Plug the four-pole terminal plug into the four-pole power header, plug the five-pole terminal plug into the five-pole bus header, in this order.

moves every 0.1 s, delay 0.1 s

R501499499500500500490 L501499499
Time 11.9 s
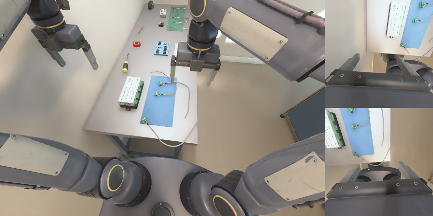C557 R523583331500600500599500487110e568530267 L427576344500600500599500487110e424532267

R500501500500499500500
R498503502500497500479
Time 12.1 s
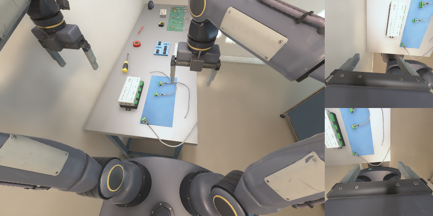C557 R523583331500600500599500487110e568530267 L427576344500600500599500487110e424532267

R496508505500492500500
R493512509500488500469
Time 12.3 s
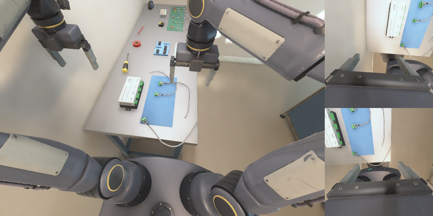C557 R523584332500600500600500492096e568531269 L427576344500600500599500487110e424532267

R491516512500485500500
R489517514501482500486
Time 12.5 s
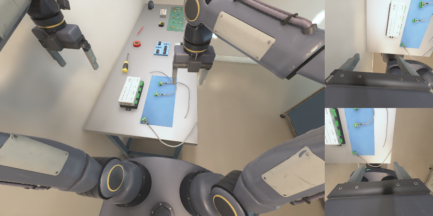C557 R521588335500600499600500502079e566531272 L427576344500600500599500487110e424532267

R488518515501481500500 L500499498
R488519516500481500490 L500499498
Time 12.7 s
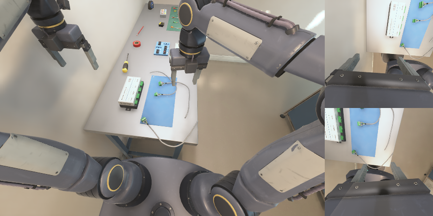C557 R518592338500600500599500516068e565532275 L427576344500600500599500487110e424532267

R489519516500481500500
R489519515500481501490
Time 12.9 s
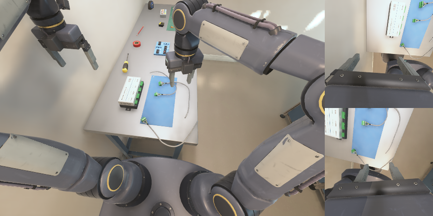C557 R516596342501600500596500530058e563533280 L427576344500600500599500487110e424532267

R489519514500481501500
R488519515501481500489
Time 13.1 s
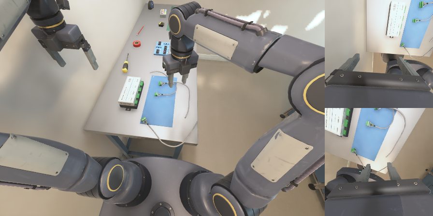C557 R513600345500600499590500543047e561535284 L427576344500600500599500487110e424532267

R488518516501482500500
R488519515501482500495
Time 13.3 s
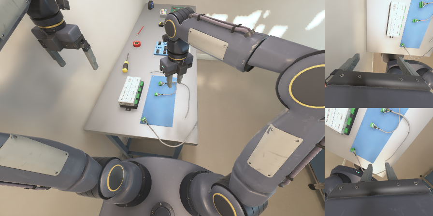C557 R510604349500600500584500555036e559537288 L427576344500600500599500487110e424532267

R490518515500482500500
R489519515500481500500
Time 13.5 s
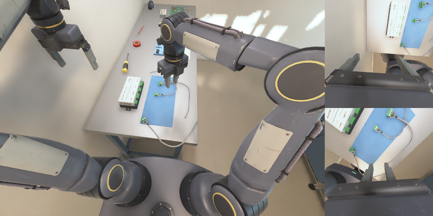C557 R508608352500600500576500565031e558539292 L427576344500600500599500487110e424532267

R489519515500481501500
R489519515501481501500
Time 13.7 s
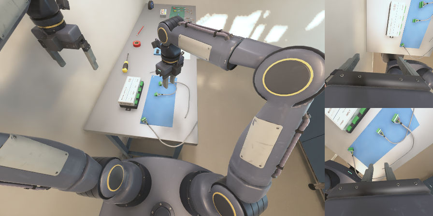C557 R505613356500600499563501577031e556542296 L427576344500600500599500487110e424532267

R489518516501481500500
R489518515501482500500
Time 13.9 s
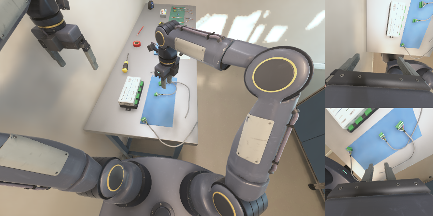C557 R503616359500600500555500584031e554545300 L427576344500600500599500487110e424532267

R489519515500482500500
R489519515500481500500
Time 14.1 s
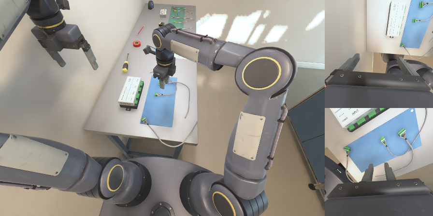C557 R501620362500600500544500590031e552548304 L427576344500600500599500487110e424532267

R489519515500481500500
R489519515501481501500
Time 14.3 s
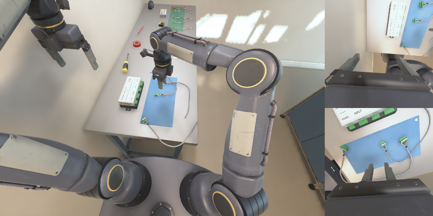C557 R498625366500600499527500596031e550552308 L427576344500600500599500487110e424532267

R489522515501482501500
R489526515501482500500
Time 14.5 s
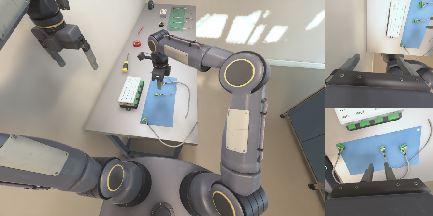C557 R496629369500600500517500598031e548556312 L427576344500600500599500487110e424532267

R491531512500485500500
R495533507500491500500
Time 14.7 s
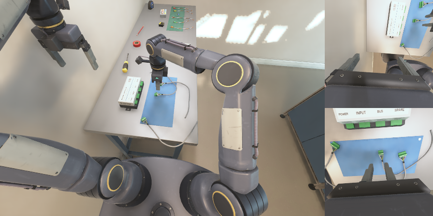C557 R494635372500600500506500600031e545561315 L427576344500600500599500487110e424532267

R498529503501496500500
R500521500
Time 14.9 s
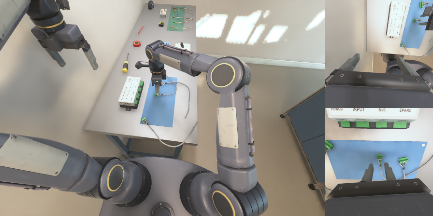C557 R493642373500600500502500600031e544563317 L427576344500600500599500487110e424532267

R501512499
hold
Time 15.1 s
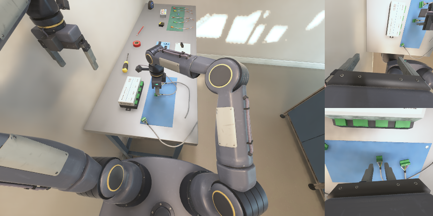C557 R493645373500600500502500600031e544564318 L427576344500600500599500487110e424532267

hold
hold
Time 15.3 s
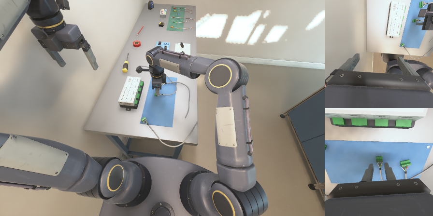C557 R493645373500600500502500600031e544564318 L427576344500600500599500487110e424532267

hold
hold
R501498498
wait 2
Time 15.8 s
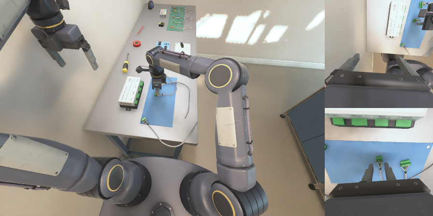C557 R493645373500600500502500600031e545564317 L427576344500600500599500487110e424532267

hold
R501502499
R502506500500499500500
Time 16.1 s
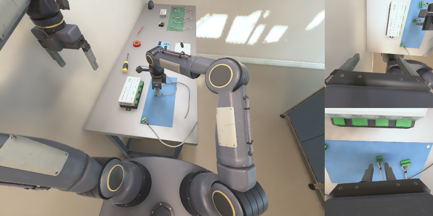C557 R493645373500600500502500600031e545564318 L427576344500600500599500487110e424532267

R502513501
R502516501
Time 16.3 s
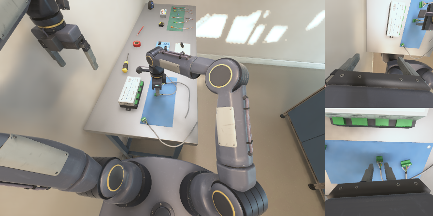C557 R493648373500600500501500600031e544565318 L427576344500600500599500487110e424532267

R501515500
R501509499
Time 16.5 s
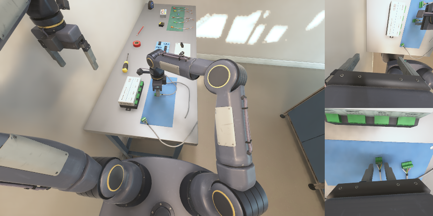C557 R494651373500600500501500600031e544567319 L427576344500600500599500487110e424532267

R500504499
R501502499
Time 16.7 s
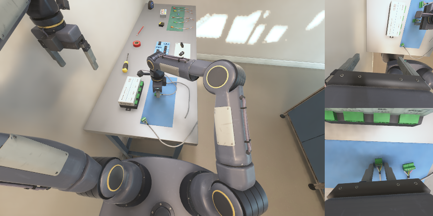C557 R494652373500600500501500600031e544567319 L427576344500600500599500487110e424532267

hold
hold
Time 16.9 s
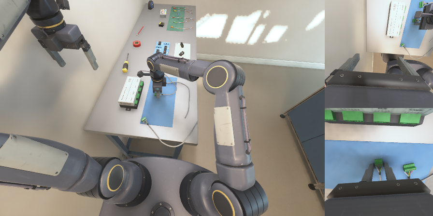C557 R494653373500600500501500600031e544567320 L427576344500600500599500487110e424532267

R500499499500500500469
hold
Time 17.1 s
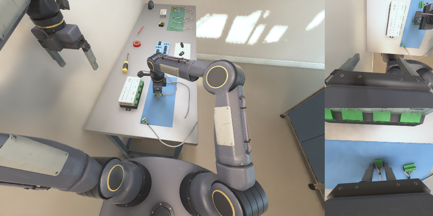C557 R494653373500600500501500600031e544567320 L427576344500600500599500487110e424532267

hold
hold
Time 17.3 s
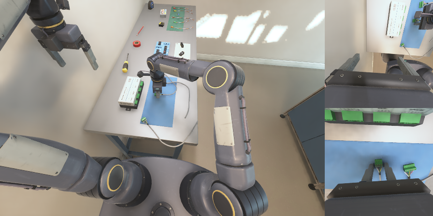C557 R493653373500600500501500600030e544567320 L427576344500600500599500487110e424532267

hold
hold
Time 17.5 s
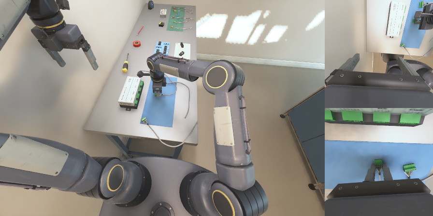C557 R493653373500600500501500600020e544567320 L427576344500600500599500487110e424532267

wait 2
R501494499
R501488498
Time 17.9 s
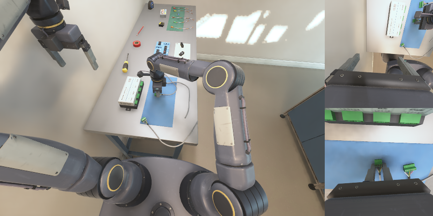C557 R494652373500600500501500600020e544567319 L427576344500600500599500487110e424532267

R497480493500501501500
R492477485500502500500
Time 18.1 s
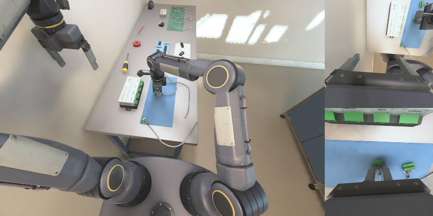C557 R493650373500600500501500600020e544565318 L427576344500600500599500487110e424532267

R484484474500504500500
R478494465500506500500
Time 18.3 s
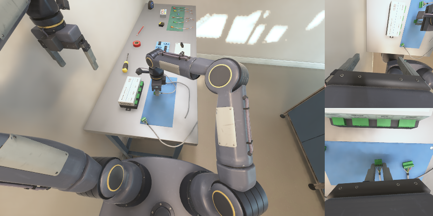C557 R491645370500600500503500600020e543562316 L427576344500600500599500487110e424532267

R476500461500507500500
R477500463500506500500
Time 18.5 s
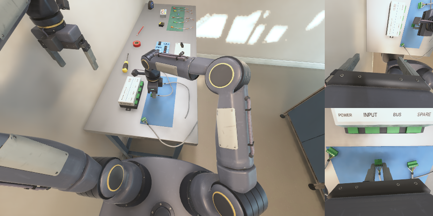C557 R485645360500600500509500600020e541558313 L427576344500600500599500487110e424532267

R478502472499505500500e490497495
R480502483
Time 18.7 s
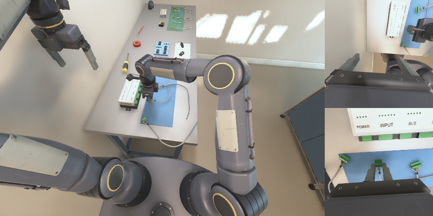C557 R481645355500600500512500599020e539557312 L427576344500600500599500487110e424532267

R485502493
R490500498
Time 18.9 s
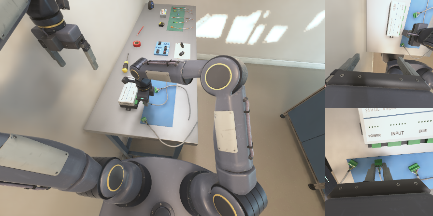C557 R477646352500600500514500599020e537558312 L427576344500600500599500487110e424532267

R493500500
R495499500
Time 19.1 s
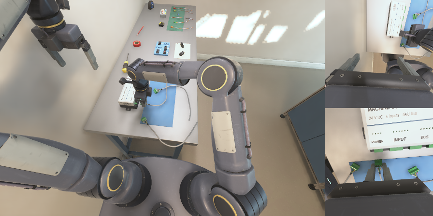C557 R475646352500600499514501599020e535559312 L427576344500600500599500487110e424532267

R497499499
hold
